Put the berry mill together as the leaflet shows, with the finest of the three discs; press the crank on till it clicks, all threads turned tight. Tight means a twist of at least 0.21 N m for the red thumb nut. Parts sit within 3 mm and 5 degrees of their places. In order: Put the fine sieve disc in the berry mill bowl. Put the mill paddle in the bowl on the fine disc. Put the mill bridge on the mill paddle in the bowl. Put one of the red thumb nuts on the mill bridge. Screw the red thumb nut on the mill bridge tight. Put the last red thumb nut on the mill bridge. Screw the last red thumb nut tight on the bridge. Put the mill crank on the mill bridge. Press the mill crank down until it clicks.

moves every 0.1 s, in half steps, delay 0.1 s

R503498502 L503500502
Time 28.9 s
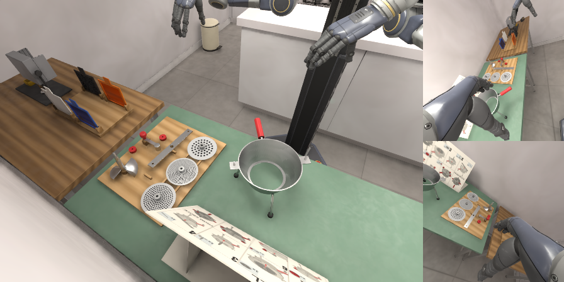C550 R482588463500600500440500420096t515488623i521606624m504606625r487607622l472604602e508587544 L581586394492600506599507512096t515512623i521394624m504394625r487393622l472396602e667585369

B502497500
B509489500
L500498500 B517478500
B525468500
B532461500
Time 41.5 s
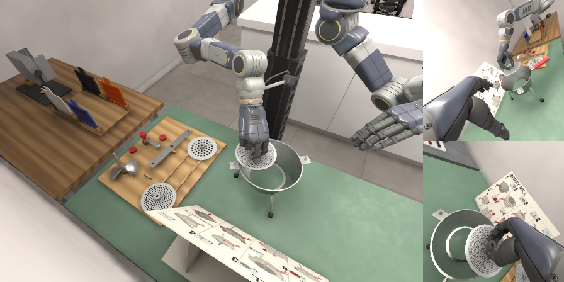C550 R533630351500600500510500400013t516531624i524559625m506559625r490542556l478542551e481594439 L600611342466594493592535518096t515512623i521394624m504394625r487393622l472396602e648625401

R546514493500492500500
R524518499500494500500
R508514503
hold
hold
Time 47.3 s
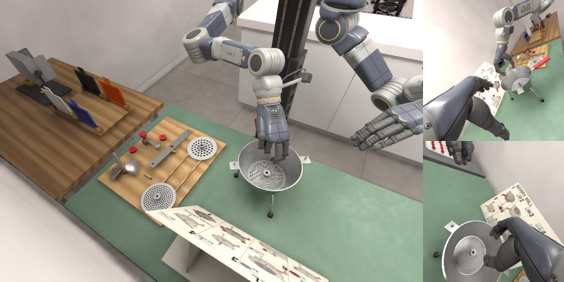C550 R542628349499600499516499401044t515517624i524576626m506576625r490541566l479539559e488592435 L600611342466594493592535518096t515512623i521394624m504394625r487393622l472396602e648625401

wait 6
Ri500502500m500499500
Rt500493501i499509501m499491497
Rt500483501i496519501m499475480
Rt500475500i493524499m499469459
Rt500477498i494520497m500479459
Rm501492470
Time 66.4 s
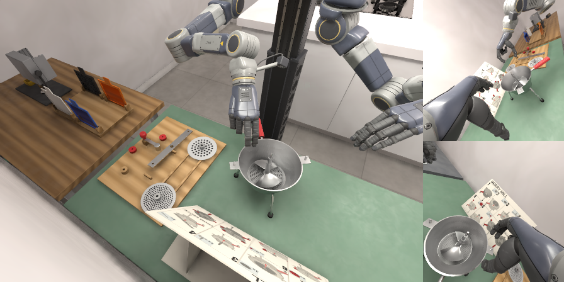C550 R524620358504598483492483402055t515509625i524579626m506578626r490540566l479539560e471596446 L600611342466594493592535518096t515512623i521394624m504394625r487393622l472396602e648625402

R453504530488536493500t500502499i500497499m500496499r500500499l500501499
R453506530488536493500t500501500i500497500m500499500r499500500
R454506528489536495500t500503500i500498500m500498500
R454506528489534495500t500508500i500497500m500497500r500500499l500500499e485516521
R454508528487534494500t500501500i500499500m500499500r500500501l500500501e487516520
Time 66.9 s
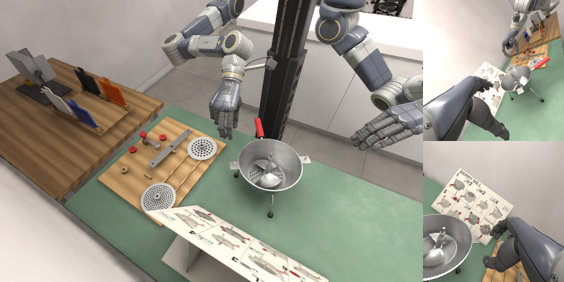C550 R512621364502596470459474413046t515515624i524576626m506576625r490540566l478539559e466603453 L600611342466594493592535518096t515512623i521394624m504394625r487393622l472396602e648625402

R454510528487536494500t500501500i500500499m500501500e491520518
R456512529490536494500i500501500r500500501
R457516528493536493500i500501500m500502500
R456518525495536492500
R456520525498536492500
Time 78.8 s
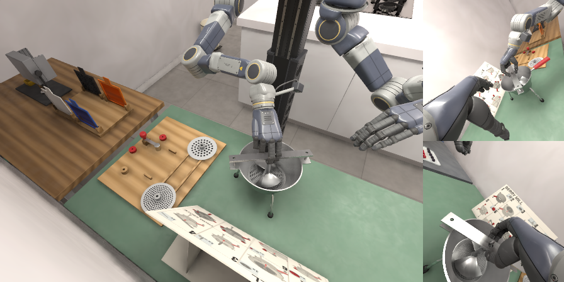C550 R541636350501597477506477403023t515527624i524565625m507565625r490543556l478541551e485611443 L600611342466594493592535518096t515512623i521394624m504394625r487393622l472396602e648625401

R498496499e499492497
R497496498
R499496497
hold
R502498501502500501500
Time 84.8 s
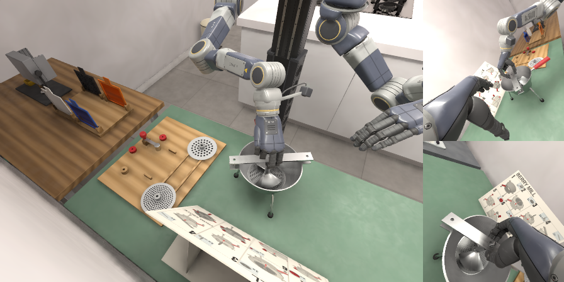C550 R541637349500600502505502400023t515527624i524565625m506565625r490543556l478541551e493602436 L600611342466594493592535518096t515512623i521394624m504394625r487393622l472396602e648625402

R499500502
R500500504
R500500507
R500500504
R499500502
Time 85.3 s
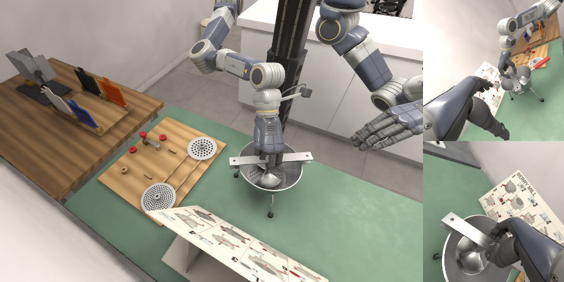C550 R541637349500600502505502400023t515527624i524565625m506565625r490543556l478541551e493602436 L600611342466594493592535518096t515512623i521394624m504394625r487393622l472396602e648625402

R501500503
hold
R500500504
hold
hold
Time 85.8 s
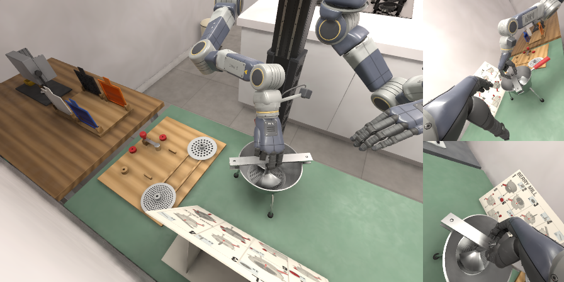C550 R541638349500600502505502400023t515527624i524565625m506565625r490543556l478541551e493603436 L600611342466594493592535518096t515512623i521394624m504394625r487393622l472396602e648625402

hold
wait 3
R500504504
R500510504
R500512504
R498510503
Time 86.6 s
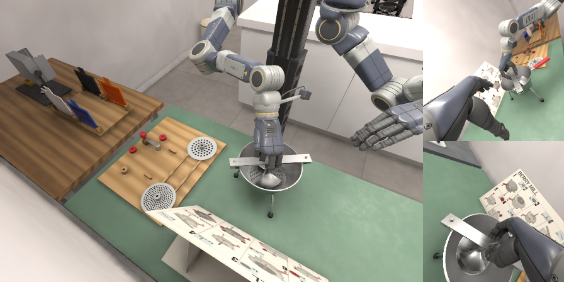C550 R541640349500600502505502400023t515527624i524565625m506565625r490543556l478541551e493604436 L600611342466594493592535518096t515512623i521394624m504394625r487393622l472396602e648625402

hold
hold
R501498503
hold
Rt502513497i498493498m500494498
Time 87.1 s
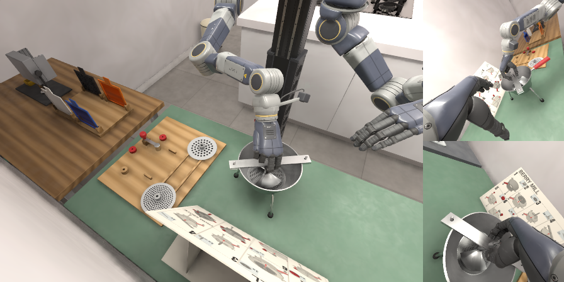C550 R541642349500600502505502400023t515527624i524565625m506565625r490543556l478541551e493605437 L600611342466594493592535518096t515512623i521394624m504394625r487393622l472396602e648625402

Rt501504499i499498499m500498499
R500496504t500499500i500501500m500501500
Rt500498500i501502500m500502500
R500494504t500497500i501503500m500503500
Rt500496500i500504500m500504500
R501494503t500491500i500510500m500510500r500498503l500499501
R499482502t500493500i499509500r500499503l501498505e500486496
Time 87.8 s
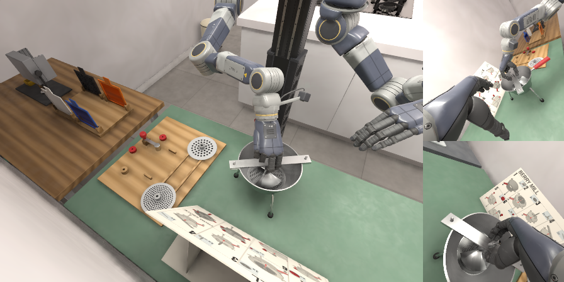C550 R541641349500600502505502400032t515522624i524569625m506569625r490543556l478541551e493604437 L600611342466594493592535518096t515512623i521394624m504394625r487393622l472396602e648625402

R498468503r500498507l500499504e497476493
R500456504r500499504l500499503
R500448504l500500502
R500442504r500500502
R501442503l501500502
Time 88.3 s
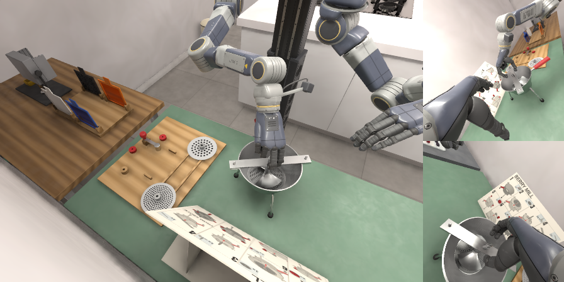C550 R541632349500600502505502400046t515516624i524577625m506577625r490541562l478540556e493599435 L600611342466594493592535518096t515512623i521394624m504394625r487393622l472396602e648625401

R501452503r500500502
R500466504r500500502l500500502
Rl500500502
R500496504
Rr500499501
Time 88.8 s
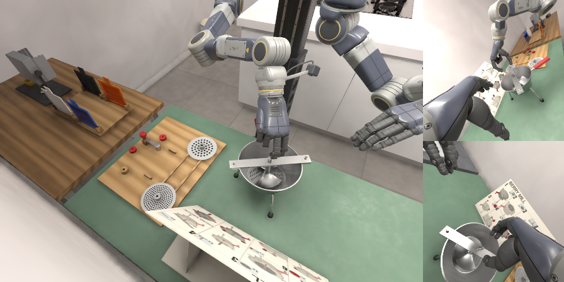C550 R541621349500600502505502400046t515516624i524577625m506577625r490541565l478539559e493594434 L600611342466594493592535518096t515512623i521394624m504394625r487393622l472396602e648625401

hold
hold
R499498502
hold
hold
R500498504
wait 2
R474500519493496500500t500501500 Lt500496501i500504501m500504500r500504500l500503502
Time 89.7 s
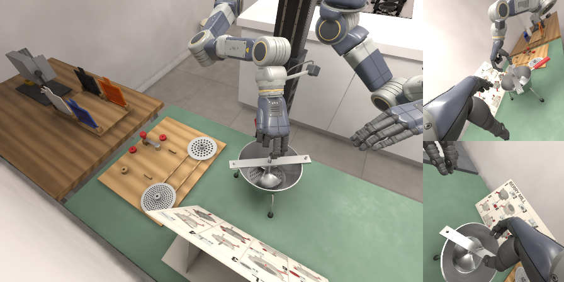C550 R541621349500600502505502400046t515516624i524577625m506577625r490540566l478539559e493594434 L600611342466594493592535518096t515512623i521394624m504394625r487393622l472396602e648625401

R446502537486492503500i500499500m500499500 Lt500489501i500512501m500512500r500512500l500509505
R423502551481490505500e409536552 Li500512501m500512500r500512500
R414500560479488503500 L493498507500500500500t500487500i500512500m500512500r500512500l501509504
R410502562479486503500 L478502524504502505500t500488500i500511500m500512500r500512500l501510503
R411504560478486505500 L459506540505504510500t500487500i500511500m500512500r500512500l501509502
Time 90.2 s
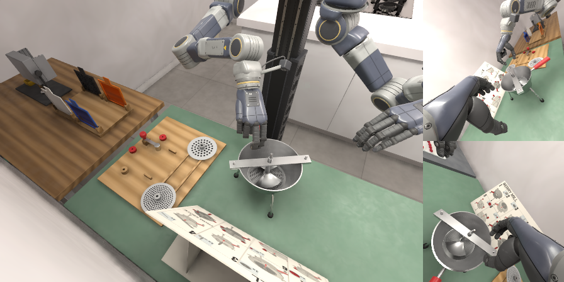C550 R526622358497599488512489401045t515517624i524576625m506576625r490540566l478539559e475602445 L599611342466594493592535518078t515500624i521408626m504406625r488406622l472405607e648625402

R412506558478486505500e433550597 L442510556507508516500t500487500i500511500m500512500r500512500l500508501e476540523
R412512558479488503500e443548604 L430512567509510520500t500494500i500502500m500501500r500505500l500505500e470548529
R413520557488488504500 L425514571509508520500t501478497i500510499m500505499r500505500l500506500e464552532
R414528555497486505500 L424514570509508520500t500498500i500503500m500504500r500503500l500505500e457552535
R415534551503488507500 L427518568509510520500t501485498i500511499m500507499
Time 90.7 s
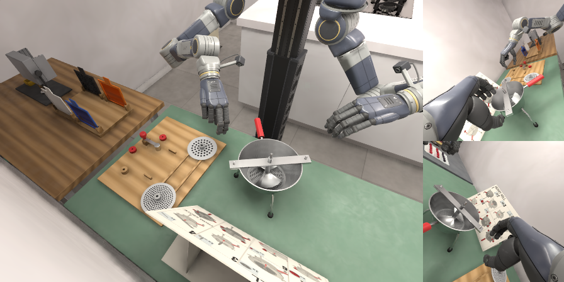C550 R501625372496595470525471407045t515517624i524576625m506576625r490540566l478539559e458616472 L582614357453588502587547515049t515483624i521420626m504418625r488420622l473417609e641637408

R417540550507488507500 L427524568511510521500t499508501i500499500m500502500
R420544549509488508500 L427528568512510519500
R420544549507488507500 L428530566510510518500
R420546549507488507500 L432530564507508519500
R420546549507488507500e496504552 L438528558508508517500
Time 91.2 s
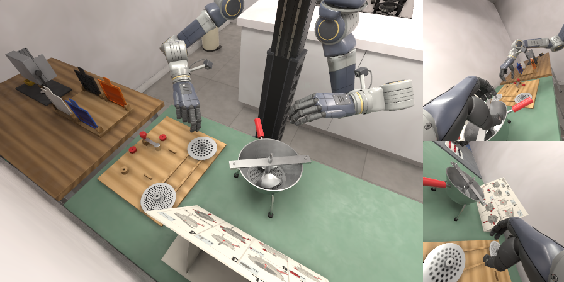C550 R479636386493596473537478410045t515517624i524576625m506576625r490540566l478539559e454622492 L562621376438577515579560513044t515482624i521424625m504423625r488422622l473421609e625651422

R420544549507488507500 L446524549508506514500
R421544548507488507500 L457522539504506512500
R425542545507488507500 L470516529504504509500
R429540543507490507500 L482510522503502507500
R439534538507490507500 L493504512
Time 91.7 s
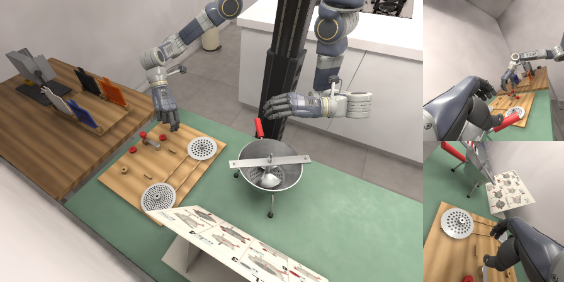C550 R456649399490597479549486414045t515517624i524576625m506576625r490540566l478539559e454624504 L547627388430567523571569513045t514483624i521424625m504423625r488422622l473421609e610657437

R451528531506492506500e495494511 L500500504500502500500
R465520523504494505500e495492509
R476514516
R488506509 L503500499
hold
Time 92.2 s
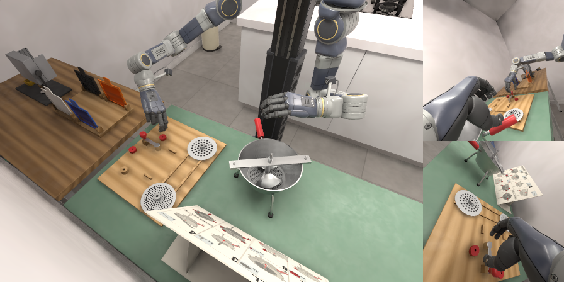C550 R443656407487598482554492417045t515517624i524576625m506576625r490540566l478539559e454623508 L546628389429566524570570512045t514483624i521424625m504423625r488422622l473421609e609657438

hold
hold
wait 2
R506498499 L504500500
L504502500
hold
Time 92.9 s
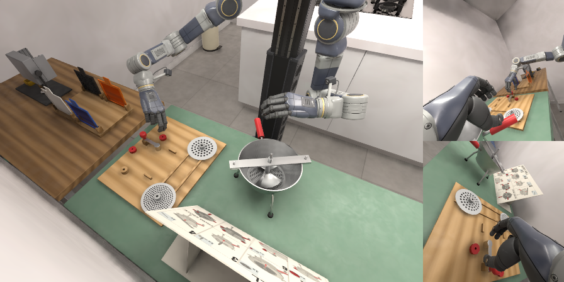C550 R443656406487598482554492417045t515517624i524576625m506576625r490540566l478539559e454623508 L546628389429567524570570512045t514483624i521424625m504423625r488422622l473421609e609657438

hold
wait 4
R500514500508498495500 L502522501
R498532499516498489500 L499546502
R498540499520500487500 L495554504
R498538499518500486500 L492550505
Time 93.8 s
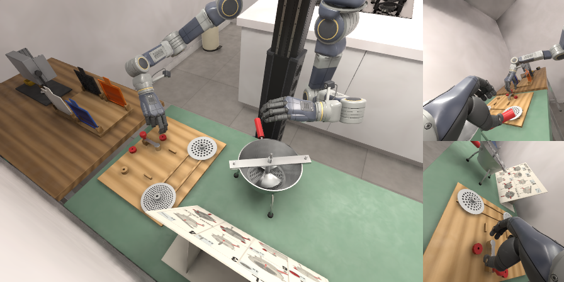C550 R443661406493599490555496416045t515517624i524576625m506576625r490540566l478539559e453622503 L546634389429566524570570512045t514483624i521424625m504423625r488422622l473421609e604657444

R500532500514500490500 L487542506
R502528501509500494500 L480532509500500500500
R502528501505500496500 L479524511
R502530501 L483516508
R503528499 L492508505
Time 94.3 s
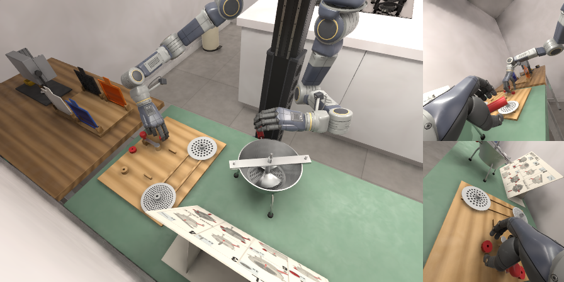C550 R443669406500600500555500416045t515517624i524576625m506576625r490540566l478539559e453622498 L541644391429566524570570513045t514483624i521424625m504423625r488422622l473421609e600657449

R502522501e501502498
R502510501
L502498501
R502498501
hold
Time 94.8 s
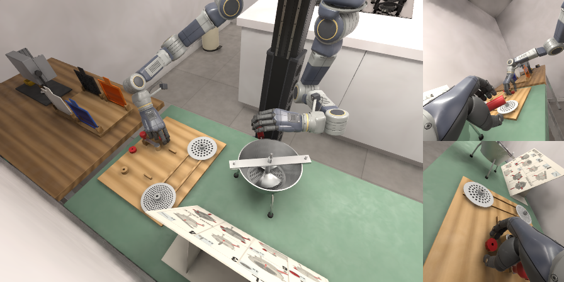C550 R443674406500600500555500416045t515517624i524576625m506576625r490540566l478539559e454623498 L540645391429566524570570513045t514483624i521424625m504423625r488422622l473421609e599657450

Rt500504500i500496500m500496500 Lt501496500i500504500m500503500r500504500l500505500
Rt500505500i500495500m500495500 Lt501495500m500504500r500505500
Rt500505500m500495500 Li500504500r500505500l500505500
Rt500504500i500495500m500495500 Lt500496500i500504500m500504500r500505500l500505500
Rt500504500i500495500m500495500 Lt500496500i500504500m500504500r500505500l500505500
Rt500504500i500495500m500495500 Li500504500m500504500r500505500l500505500
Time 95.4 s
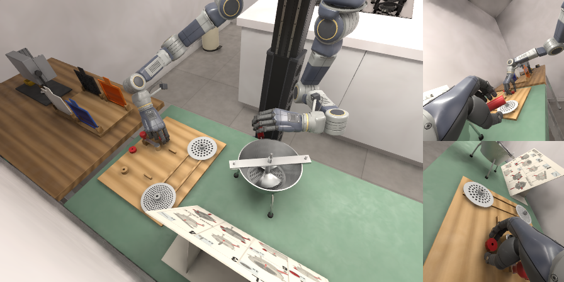C550 R443674406500600500555500416033t515522625i524570625m506570625r490540566l478539559e454623498 L540645391429566524570570513034t515478624i521429625m504428625r488429622l473428609e599657450

Rt500505500i500495500m500495500 Lt500496500i500504500m500504500r500505500l500505500
Rt500505500i500495500m500495500 Lt500496500i500504500m500504500r500505500l500505500
Rt500505500i500495500m500495500 Lt500496500i500504500m500504500r500505500l500505500
Rt500503499i500499499m500499499 Lt500496500i500504500m500504500r500505500l500505500
Rt501508498i499498499m500498499r500500499l501500499 Lt500496500i500502500m500504500r500501500l500505500
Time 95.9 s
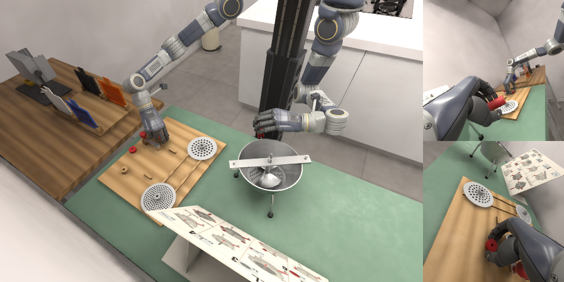C550 R443674406500600500555500416024t515526625i524564626m506564626r490540566l478539559e454623498 L540645391429566524570570513022t515472624i521435625m504435625r487436622l472436609e599657450

Rt501513496i499496498m500496497r500500497l501500497 Lt500496500i500499500m500504500r500500499l500505500
Rt501514497i499494499m500494498 Lt500496500m500499500l500501500
Rt501513497i499493499r500500497 Lt500496499i500503500m500500499r500502499
Ri499492498r500500497l500500498 Lt500492497i500506499m500502499r500501500
Rl500500498 Lt501488496i500508498m500504499r500502500l501502500
